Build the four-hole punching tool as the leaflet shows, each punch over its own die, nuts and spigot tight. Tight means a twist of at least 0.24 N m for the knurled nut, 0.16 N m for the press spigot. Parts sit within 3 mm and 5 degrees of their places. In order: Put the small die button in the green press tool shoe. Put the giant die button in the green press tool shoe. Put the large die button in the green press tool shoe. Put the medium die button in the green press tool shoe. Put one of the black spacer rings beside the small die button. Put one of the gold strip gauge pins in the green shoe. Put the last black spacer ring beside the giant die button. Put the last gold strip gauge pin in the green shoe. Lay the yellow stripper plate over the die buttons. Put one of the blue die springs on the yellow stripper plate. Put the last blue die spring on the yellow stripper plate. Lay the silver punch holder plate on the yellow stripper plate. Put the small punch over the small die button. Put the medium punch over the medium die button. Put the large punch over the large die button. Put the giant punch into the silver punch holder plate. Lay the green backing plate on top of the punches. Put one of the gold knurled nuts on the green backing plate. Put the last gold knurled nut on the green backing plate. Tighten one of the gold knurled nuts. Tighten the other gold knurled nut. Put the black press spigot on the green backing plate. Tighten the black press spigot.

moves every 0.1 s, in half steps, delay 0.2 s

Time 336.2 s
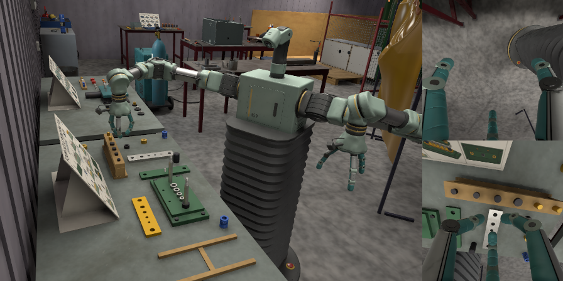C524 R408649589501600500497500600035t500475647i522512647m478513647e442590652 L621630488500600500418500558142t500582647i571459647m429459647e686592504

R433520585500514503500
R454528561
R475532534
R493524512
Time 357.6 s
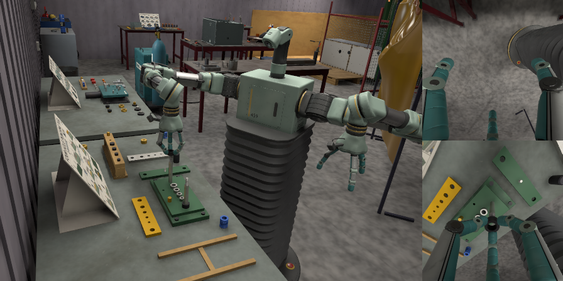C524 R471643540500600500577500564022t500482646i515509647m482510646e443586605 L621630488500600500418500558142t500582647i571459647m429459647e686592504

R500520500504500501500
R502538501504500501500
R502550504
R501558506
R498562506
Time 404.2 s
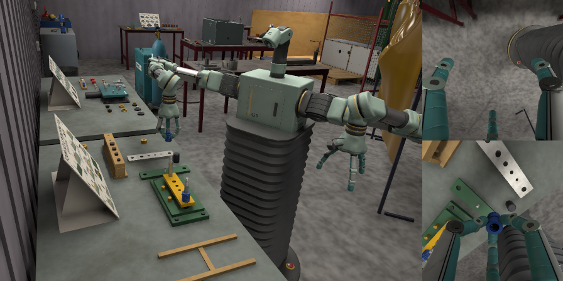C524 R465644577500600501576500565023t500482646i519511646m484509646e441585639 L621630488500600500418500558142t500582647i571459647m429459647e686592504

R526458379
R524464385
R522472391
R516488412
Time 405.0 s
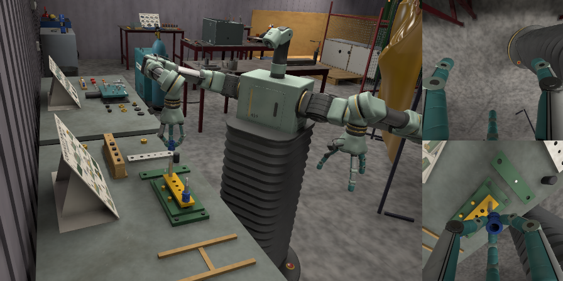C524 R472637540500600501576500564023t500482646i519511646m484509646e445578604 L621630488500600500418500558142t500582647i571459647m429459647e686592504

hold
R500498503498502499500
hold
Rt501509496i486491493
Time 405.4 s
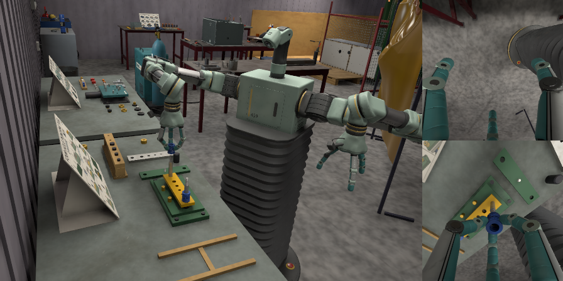C524 R472638539500600500577500564023t500482646i519511646m484509646e445578604 L621630488500600500418500558142t500582647i571459647m429459647e686592504

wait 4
R499496504
hold
hold
R499498504
hold
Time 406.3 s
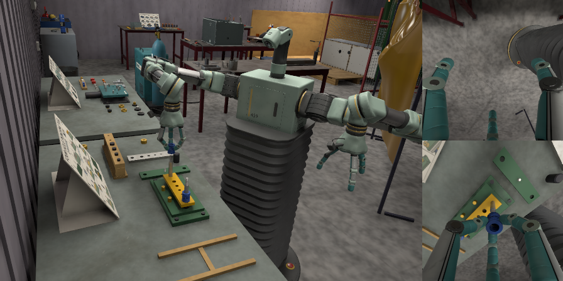C524 R472638539500600500577500564023t500482646i519511646m484509646e444579604 L621630488500600500418500558142t500582647i571459647m429459647e686592504

hold
R502508501502500501500t501509497i486492493m510496496
R503518500503500502500
R501534498505500504500
R500546500505500504500t501508496i485491492
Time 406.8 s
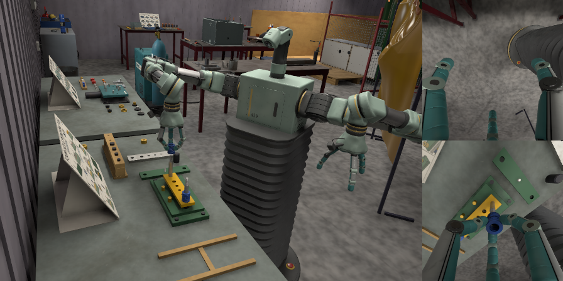C524 R472640539500600501577500564023t500482646i519511646m484509646e445579603 L621630488500600500418500558142t500582647i571459647m429459647e686592504

R499554502
R500558503
R499558504t501508496i487491493
R500560507t501509496i486490492m511496495
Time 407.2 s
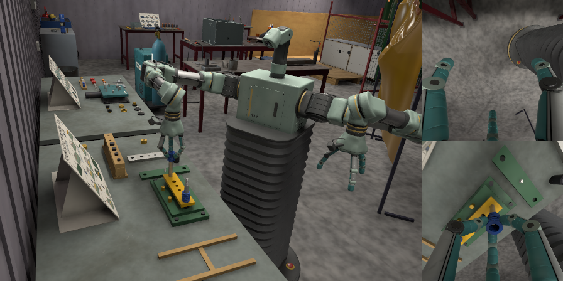C524 R472649539498600503577499564023t500482646i519512646m484509646e444584601 L621630488500600500418500558142t500582647i571459647m429459647e686592504

R500558507t501509496i485490492
R499554504t501509496
R502546504t501509496i485490492
R502536504
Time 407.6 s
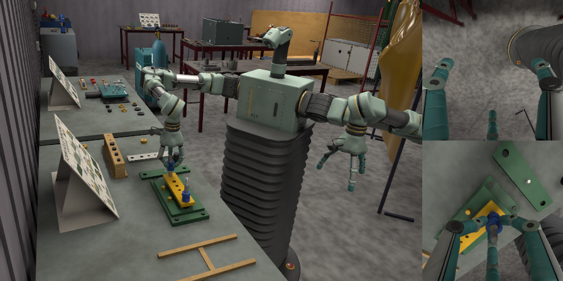C524 R472660539498600503577500564023t500482646i519511646m484509646e444590601 L621630488500600500418500558142t500582647i571459647m429459647e686592504

R502522504
hold
hold
Rt501510496i486491493m510498496
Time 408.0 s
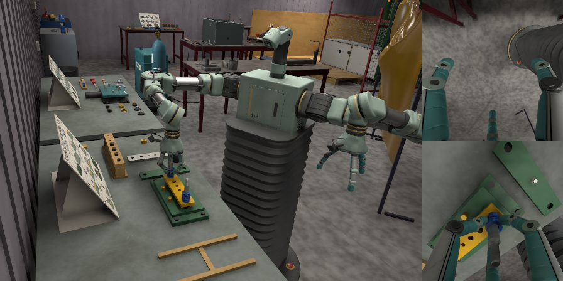C524 R472665539498600503577500564023t500482646i519511646m484508646e444593600 L621630488500600500418500558142t500582647i571459647m429459647e686592504

hold
Rt501507497i490493495m508498497
R500498503500498500500t500502499i496497498m503499499
R500496503500496500500t500499500i501500500m499500500
R500496503500494500500t500498500i502501500m498501500
R500492503500494500500t500497500i502501500m497502500
R499480502t500496500i503502500m497503500
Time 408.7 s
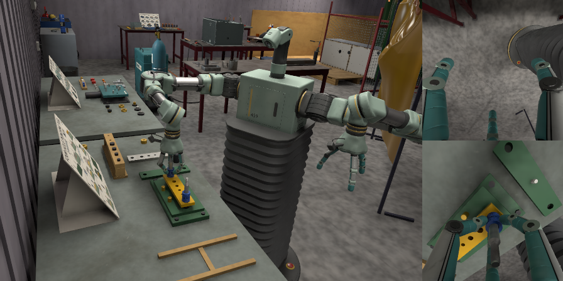C524 R472665539498600503576500565025t500480646i520511646m483508646e444593600 L621630488500600500418500558142t500582647i571459647m429459647e686592504

R499462502t500495500i503502500m496503500
R499434502i501501500m497503500
R498410503m497502500
R497384508t500499500
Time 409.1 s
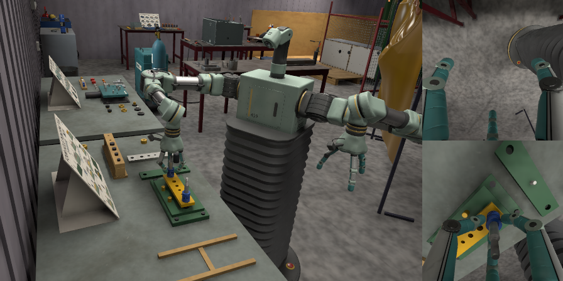C524 R472661539498600503575500567034t500475646i523513646m479511646e444590600 L621630488500600500418500558142t500582647i571459647m429459647e686592504

R493380520500496500500
R478414556500486500500
R459464594501470498500
R445510616501454498500
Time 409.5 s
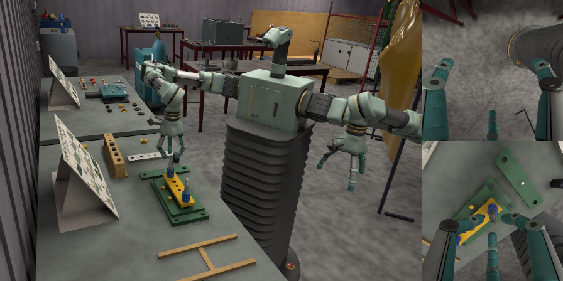C524 R471642540498600503574500568037t500474646i523513646m477513646e444579605 L621630488500600500418500558142t500582647i571459647m429459647e686592504

R441534618501442498500
R444544613501432498500
R448548609501426498500
R452548607500422497500
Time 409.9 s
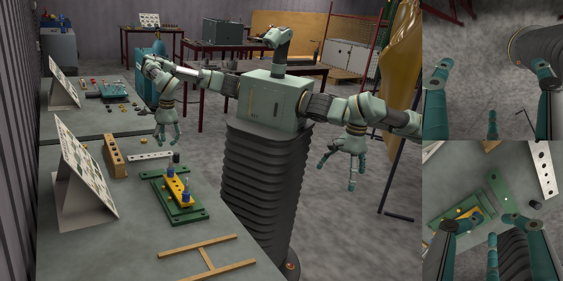C524 R462643560498600502552499586037t500474646i523513646m477513646e441581628 L621630488500600500418500558142t500582647i571459647m429459647e686592504

R452548609500422497500
R450548615500422497500
R447550620500426497500
R446554625500434497500
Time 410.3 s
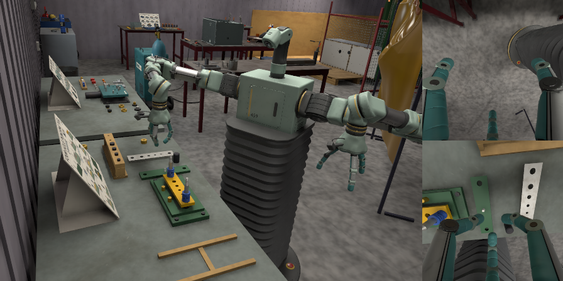C524 R453652579499600501507499600037t500474646i523513646m477513646e442588651 L621630488500600500418500558142t500582647i571459647m429459647e686592504

R445556626500444500500
R450556613500460500500
R458556591500472500500
R474550558
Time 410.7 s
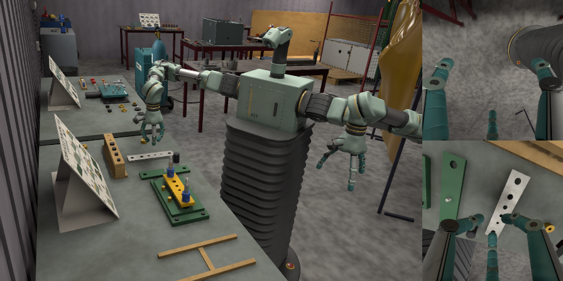C524 R443662600500600500468500595037t500474646i523513646m477513646e450598673 L621630488500600500418500558142t500582647i571459647m429459647e686592504

R487540530
R496524512
hold
hold
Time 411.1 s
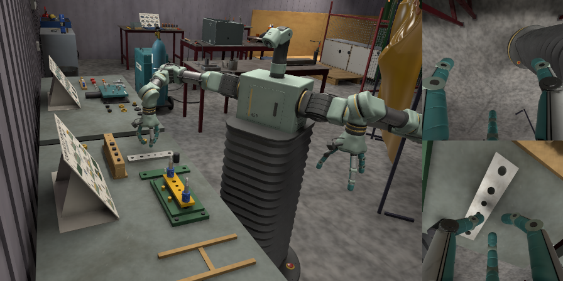C524 R438671610500600500460500592037t500474646i523513646m477513646e454601678 L620630488500600500418500558142t500582647i571459647m429459647e686592503

hold
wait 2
R503496500
R504496498
hold
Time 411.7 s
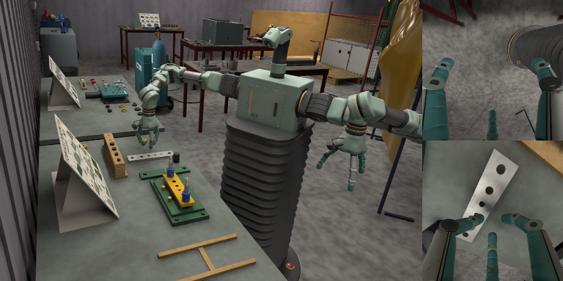C524 R438672611500600500460500592037t500474646i523513646m477513646e454601678 L621630488500600500418500558142t500582647i571459647m429459647e686592504

hold
hold
Rt500494500i497498501m503499501
Rt500490502
Rt500490502
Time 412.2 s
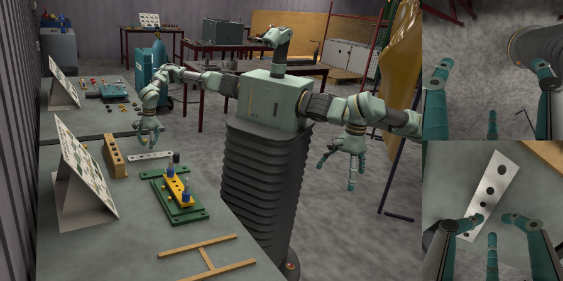C524 R438671610500600500460500592037t500473646i522513646m477513646e454601678 L621630488500600500418500558142t500582647i571459647m429459647e686592504

Rt500490502i497498501m503498501
Rt500490501i497498501m503498501
Rt500490501
Rt500489500i497498500m503498500
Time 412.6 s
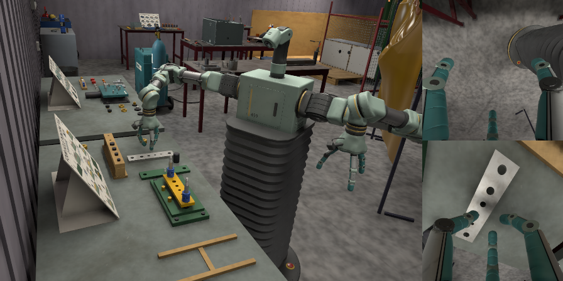C524 R438671610500600500460500592041t500459649i519511648m481511648e454601678 L621630488500600500418500558142t500582647i571459647m429459647e686592504

Rt500489500i496498500m504498500
Rt500489500i496498500m504498500
Rt500489499i495497499m504498499
Rt500489499i495497499m505497499
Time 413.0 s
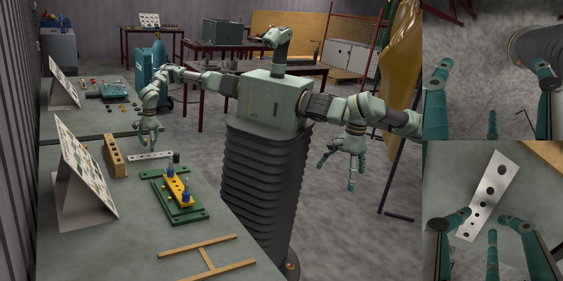C524 R438671610500600500460500592044t500446649i515509648m485509648e454601678 L621630488500600500418500558142t500582647i571459647m429459647e686592504

Rt500490499i496498499
Rt500491498m503498499
hold
R502498501500498500500
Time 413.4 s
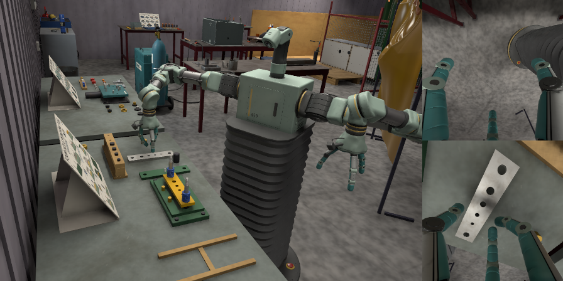C524 R438671610500600500460500592045t500433648i510506647m489506647e454601678 L621630488500600500418500558142t500582647i571459647m429459647e686592504

hold
R500496500
R500498500
R500504500500502500500
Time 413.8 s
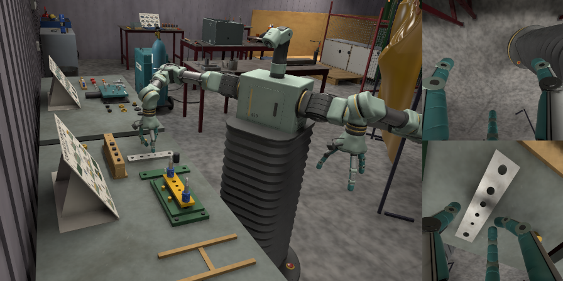C524 R438672610500600500459500591047t500430647i510506647m490506647e454601678 L621630488500600500418500558142t500582647i571459647m429459647e686592504

R503516500
R504528498
R506536499
R504542501
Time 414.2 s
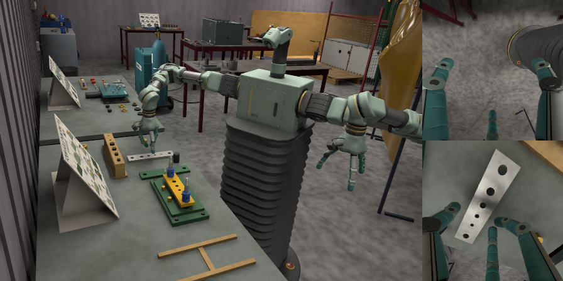C524 R439674610500600500460500592047t500430647i510506647m490506647e453600677 L621630488500600500418500558142t500582647i571459647m429459647e686592504

R503540502
R503534502
R503524502
hold
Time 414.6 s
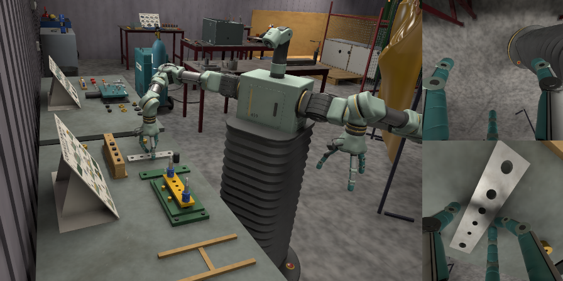C524 R439682610500600500460500592047t500430647i510506647m490506647e452601675 L621630488500600500418500558142t500582647i571459647m429459647e686592504

hold
hold
Rt500513500i496497500m504498500
Rt500514500
Rt500513500i496497500m504497500
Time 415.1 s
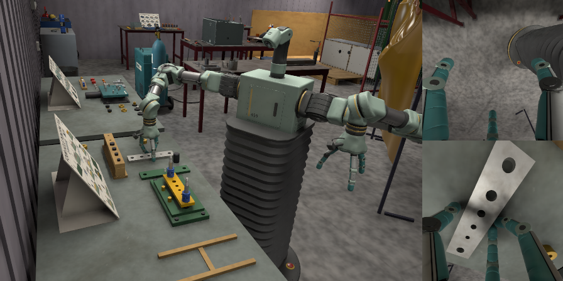C524 R439683610500600500460500592046t500430647i510506647m490506647e452601675 L621630488500600500418500558142t500582647i571459647m429459647e686592504

Rt500504500i496498500m504497500
Rt500517500i486492491m514492491
Rt500530496i473484477m526485477
Rt500541492i466480464m534480464
